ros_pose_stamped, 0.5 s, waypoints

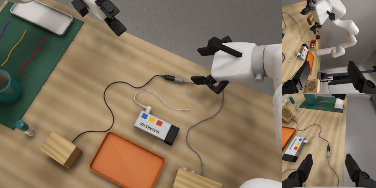R 598 -203 137, -6 79 -61, 100 8 1, 80. L 602 42 221, -50 -86 1, -13 9 99, 89. Camera 209 -168 896, 32 12 -94, 34 -94 0
right_pose: {position: {x: 0.5979, y: -0.2027, z: 0.1370}, orientation: {x: -0.608, y: -0.660, z: -0.302, w: 0.322}}
right_gripper: {position: 0.0798}
left_pose: {position: {x: 0.6017, y: 0.0424, z: 0.2205}, orientation: {x: 0.662, y: -0.235, z: -0.131, w: 0.700}}
left_gripper: {position: 0.0889}

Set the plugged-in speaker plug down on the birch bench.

right_pose: {position: {x: 0.5983, y: -0.2104, z: 0.1539}, orientation: {x: -0.607, y: -0.660, z: -0.302, w: 0.324}}
right_gripper: {position: 0.0890}
left_pose: {position: {x: 0.6016, y: 0.0424, z: 0.2206}, orientation: {x: 0.662, y: -0.235, z: -0.131, w: 0.699}}
